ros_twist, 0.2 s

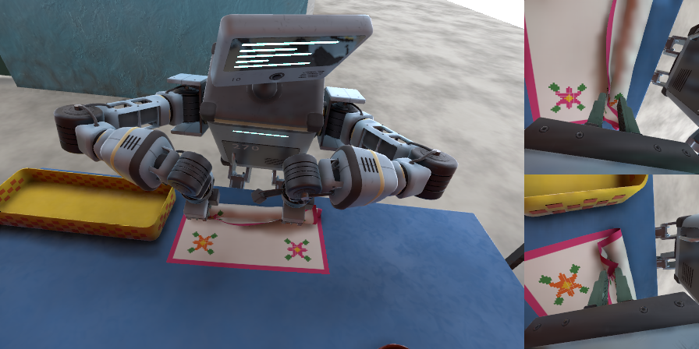R 400 -120 46, -37 0 -93, -93 -1 37, 14. L 400 102 69, -37 -1 -93, -93 0 37, 22. Base. Camera 886 40 608, -76 -3 -65, -9 99 6

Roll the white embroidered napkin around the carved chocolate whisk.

right_twist: {linear: {x: -0.129, y: -0.006, z: -0.006}, angular: {x: 0.02, y: -0.48, z: -0.05}}
right_gripper: {position: 0.014}
left_twist: {linear: {x: -0.134, y: -0.002, z: 0.017}, angular: {x: -0.02, y: -0.50, z: -0.05}}
left_gripper: {position: 0.022}
cmd_vel: {linear: {x: 0.000, y: 0.000}, angular: {z: 0.00}}
